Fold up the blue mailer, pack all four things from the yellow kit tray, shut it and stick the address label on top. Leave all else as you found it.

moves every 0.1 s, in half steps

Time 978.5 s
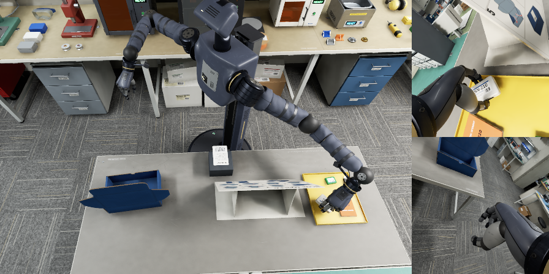C556 R395749489500600500459500409025t515519624i515575626m506544574r490540566l479539560e420698590 L640781347500600500577500563046t515484624i523423625m507423625r490460561l479460555e618729425

L500432500e514470512
L500456500m499516495r500499497l500499498e510478508
Le503492503
hold
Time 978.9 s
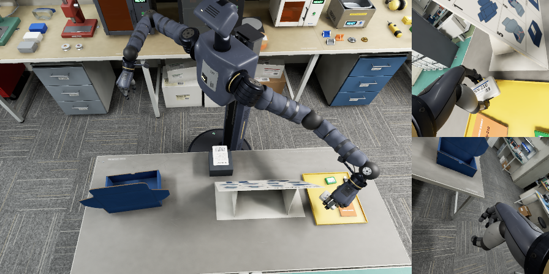C556 R395749489500600500459500409025t515519624i515575626m506544574r490540566l479539560e420698590 L640772347500600500577499563046t515484624i523423625m506423625r490459557l479459553e621725426

Lr499499499l500499498
L499490501
L498444507
L495392512500502500500i499516497r500498499
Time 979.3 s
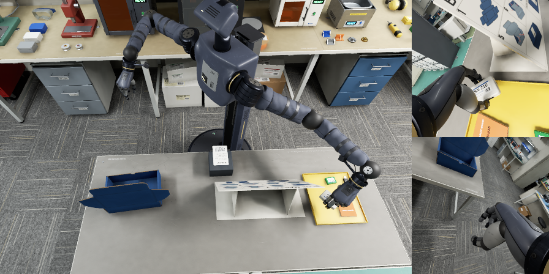C556 R395749489500600500459500409025t515519624i515575626m506544574r490540566l479539560e420698590 L640767347500600500577500564046t515484624i523423625m506423625r490458557l478458551e621723427

L493366517500504500500
L493364517500506500500
L492366515500506500500
L485368513501506501500
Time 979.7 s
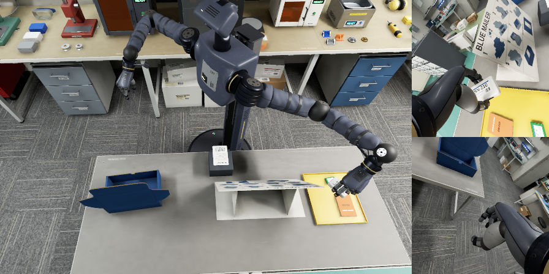C556 R395749489500600500459500409025t515519624i515575626m506544574r490540566l479539560e420698590 L638738351501600500579500561046t515484624i523423625m506423625r490457556l478458551e625711429

L462376515501506501500e510444502
L433390515500506500500e508456512
L395426512500508500500
L367462507501510501500
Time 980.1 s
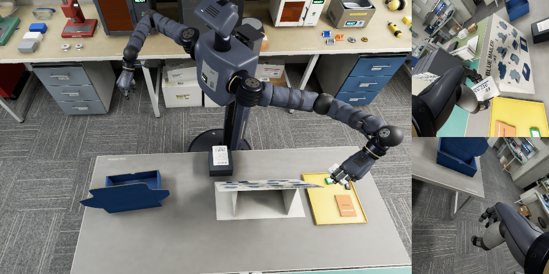C556 R395749489500600500459500409025t515519624i515575626m506544574r490540566l479539560e420698590 L624716354501600500582499557046t515484624i523423625m506423625r490457556l478458551e627703431

L355488504501510501500
L351498502500508503500
L350502504500508503500
L348502505500508503500
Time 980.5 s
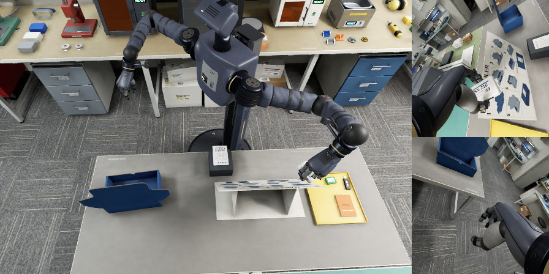C556 R395749489500600500459500409025t515519624i515575626m506544574r490540566l479539560e420698590 L593714355501600500586499551046t515484624i523423625m506423625r490457556l478458551e626706431

L347500504500508503500
L348500502500508503500
L348502502500510503500
L348502502500510503500e480480421
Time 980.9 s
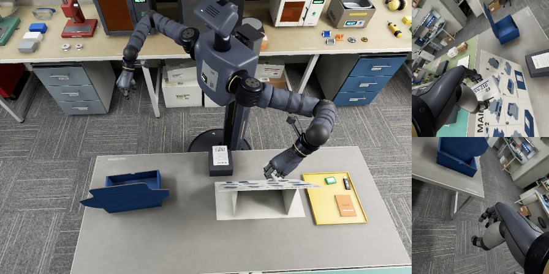C556 R395749489500600500459500409025t515519624i515575626m506544574r490540566l479539560e420698590 L561714356501600500589499545046t515484624i523423625m506423625r490457556l478458551e625703420

L348500502499508501500e469476406
Re500504500 L348500502499508501500e461476398
L350506507500510503500
L348512511500510503500
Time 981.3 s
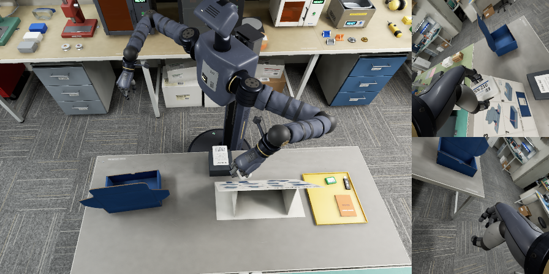C556 R395749489500600500459500409025t515519624i515575626m506544574r490540566l479539560e420698590 L529715358501600500592499539046t515484624i523423625m506423625r490457556l478458551e616697399

L349516515499510501500
L350524519499510501500
L352530524499510501500
L354534527500510503500
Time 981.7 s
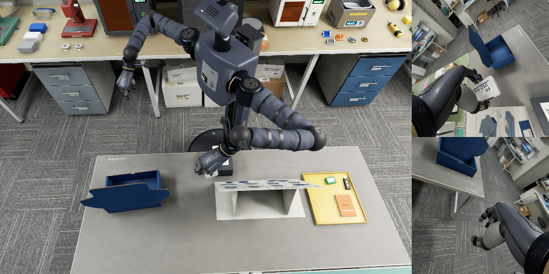C556 R395749489500600500459500409025t515519624i515575626m506544574r490540566l479539560e420698590 L497720362501600500595499532046t515484624i523423625m506423625r490457556l478458551e597693377

L356536528500510503500
L356538528499510501500e368506431
R500500500 L356538528499510501500e361506442
L356540528499510501500e359508458
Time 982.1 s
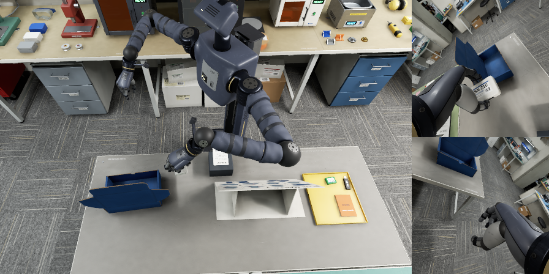C556 R395748489500600500459500409025t515519624i515575626m506544574r490540566l479539560e420698590 L467728369501600501597499525046t515484624i523423625m506423625r490457556l478458551e569694362

L357544521499510501500e360514473
L361548510499510501500e369518486
L369556495497508503500e380522498
L376564482497506503500
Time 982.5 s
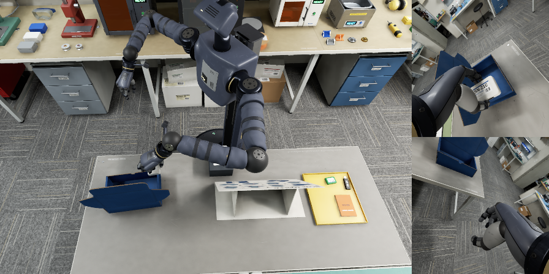C556 R395749489500600500459500409025t515519624i515575626m506544574r490540566l479539560e420698590 L438738372501600501598499518046t515484624i523423625m506423625r490457556l478458551e540698359

L382568471499504501500
L386572466499504501500
L389574463497504503500
L393574462497504503500
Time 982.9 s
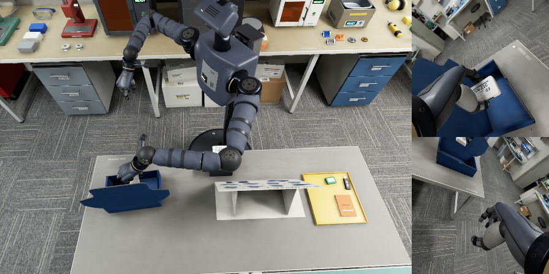C556 R395749489500600500459500409025t515519624i515575626m506544574r490540566l479539560e420698590 L414753366501600501599499515046t515484624i523423625m506423625r490457556l478458551e517705364

L412580469e409534545
L436590477497502503500e428536543
L467594484
L489594491
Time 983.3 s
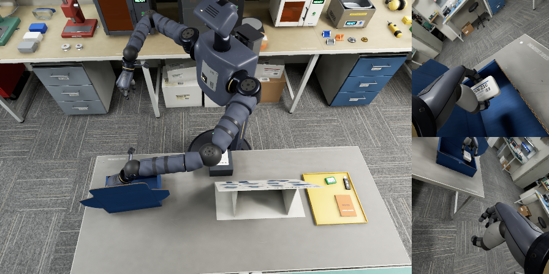C556 R394749489500600500459500409025t515519624i515575626m506544574r490540566l479539560e420698590 L399772362501600501599499513046t515484624i523423625m506423625r490457556l478458551e502713373

L499588493
L502578496
L501558499
L500536500
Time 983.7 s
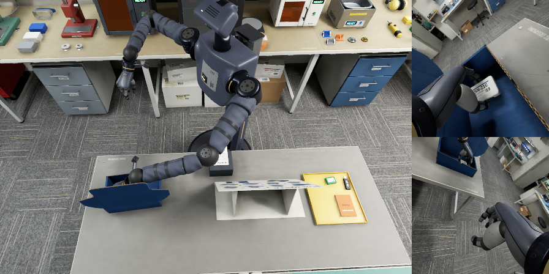C556 R395749489500600500459500409025t515519624i515575626m506544574r490540566l479539560e420698590 L399788362500600501599500513046t515484624i523423625m506423625r490457556l478458551e500722378

L499516499
hold
hold
hold
L501498499t502475495i499512498m500512497
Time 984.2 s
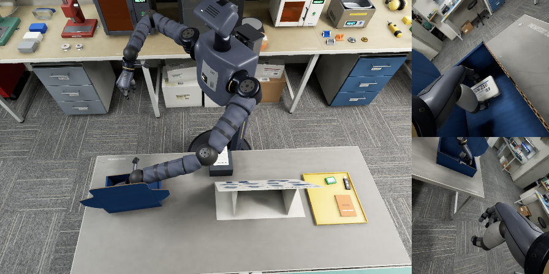C556 R395749489500600500459500409025t515519624i515575626m506544574r490540566l479539560e420698590 L399790362500600500599500513046t515484624i523423625m506423625r490457556l478458551e499723379

L501496499t501491499i500504499m500504499
L500496500t500501500i500499500m500499500
L500496500t500502500i500498500m500498500
Lt500503500i500497500m500497500
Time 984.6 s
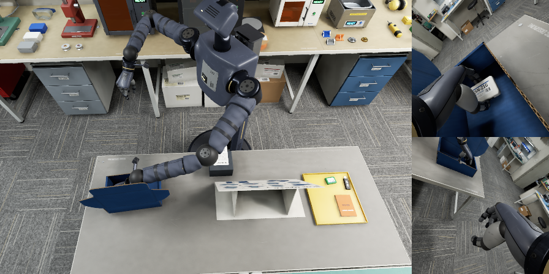C556 R395749489500600500459500409025t515519624i515575626m506544574r490540566l479539560e420698590 L399790362500600500599500513050t515486625i524421625m506421625r490457556l478458551e499723378

L500494500t500503500i500496500m500496500
L500480500t500511500i500489500m500489500r500502503l500501504
L500460500t500517499i500485500m500482500r500501503l500501503
L500426500t500519499i500479499m500477500r500502506l501502506e510458478
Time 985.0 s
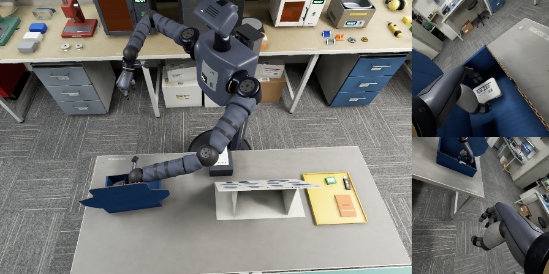C556 R395749489500600500459500409025t515519624i515575626m506544574r490540566l479539560e420698590 L399785362500600500599500513071t515496625i524411626m506410626r490458558l478459553e500721377

L503396500t500516498i500484499r500501503l500501503e514444471
L514382504500498500500e526440466
L532386512501494499500i500497499r500500502l500500502
L564400520501490499500
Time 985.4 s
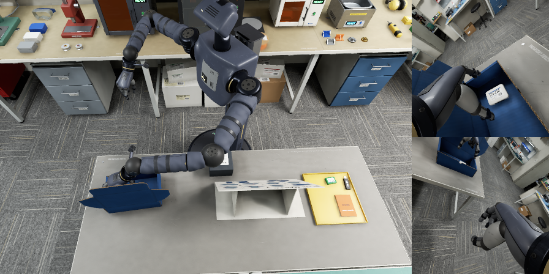C556 R395749489500600500459500409025t515519624i515575626m506544574r490540566l479539560e420698590 L402762363500600500599500515096t515512623i524395624m506394625r490459562l478460556e506709370

L596416526500486500500r500500502
L616426533500482500500r500500502l501500502
L621426536501480499500r500500502e608460467
L624430530503478497500
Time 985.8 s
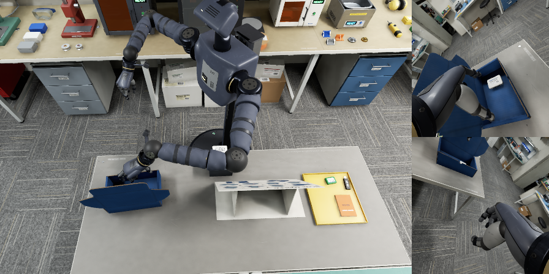C556 R395749489500600500459500409025t515519624i515575626m506544574r490540566l479539560e420698590 L425745369499600499596501527096t515512623i524398625m506394625r490459565l479461559e528701361

L625434522503476497500r500501501
L630444507501472499500r500501501
L636450490500466497500
L640460476502462496500
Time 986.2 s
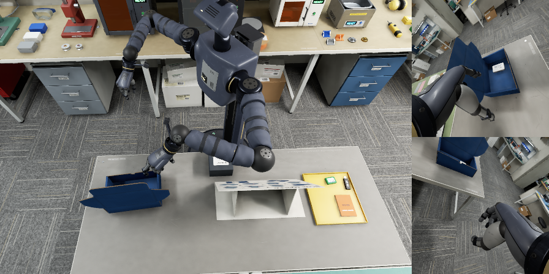C556 R395749489500600500459500409025t515519624i515575626m506544574r490540566l479539560e420698590 L452732370499600499588501547096t515512623i524398625m506394625r490460566l479461559e552695359

L638464467503460497500
L635468461501458499500
L637468460501458499500
L637468460501458499500
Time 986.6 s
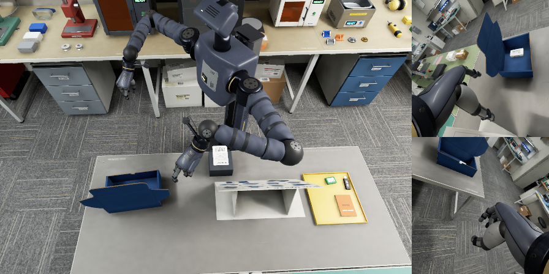C556 R395749489500600500459500409025t515519624i515575626m506544574r490540566l479539560e420698590 L482725362499600500570501571096t515512623i524398625m506394625r490460566l479461559e578693365

L638468459500458497500
L638468462500458497500
L638470464501458499500e593508570
L640474467501456499500e585514579
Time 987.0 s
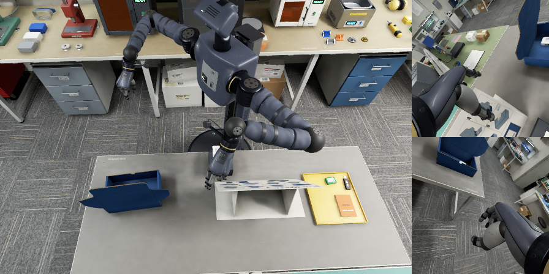C556 R395749489500600500459500409025t515519624i515575626m506544574r490540566l479539560e420698590 L511718354499600500545501589096t515512623i524398625m506394625r490460566l479461559e600694380

L643478473501456499500e575518583
L644484480500456497500e571522587
L645488487500456497500e565522592
L646492495501454499500e553518595
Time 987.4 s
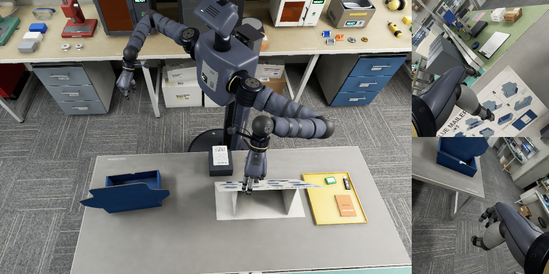C556 R395749489500600500459500409025t515519624i515575626m506544574r490540566l479539560e420698590 L541715349500600500514500599096t515512623i524398625m506394625r490460566l479461559e616698398

L647496499501454499500e545518597
L647500502499454499500e538520598
L647500502499454499500e529518592
L646500503501456499500e521512583
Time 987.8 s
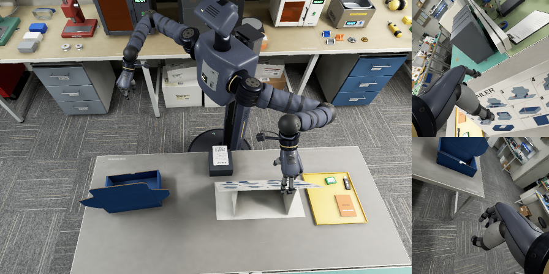C556 R395749489500600500459500409025t515519624i515575626m506544574r490540566l479539560e420698590 L573714349499600500480500598096t515512623i524398625m506394625r490460566l479461559e624703419

L644498502501456499500e515506573
L644500502500454497500e510504561
L644500502499454499500
L646500503499454499500
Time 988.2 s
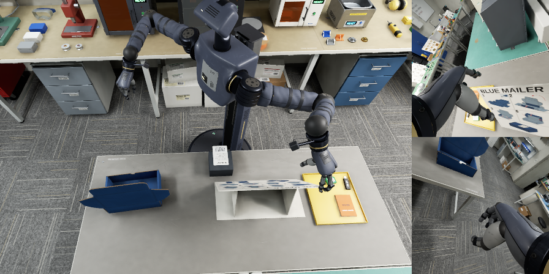C556 R395749489500600500459500409025t515519624i515575626m506544574r490540566l479539560e420698590 L604714350499600500449500586096t515512623i524398625m506394625r490460566l479461559e627704433

L646500503499454499500
L642512501500454497500
L635530500501452499500
L618558496499450499500e499514501
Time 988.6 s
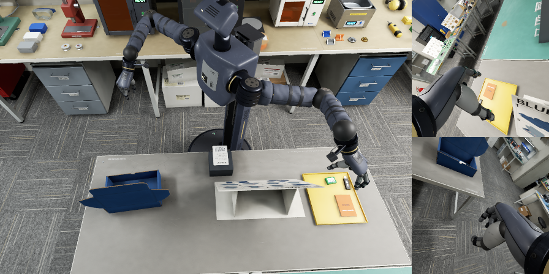C556 R395749489500600500459500409025t515519624i515575626m506544574r490540566l479539560e420698590 L634717350499600501423499563096t515512623i524398625m506394625r490460566l479461559e627702439

L601582492499450499500e496528490
L581602489500452497500
L569612489500454497500
L563616489499456499500
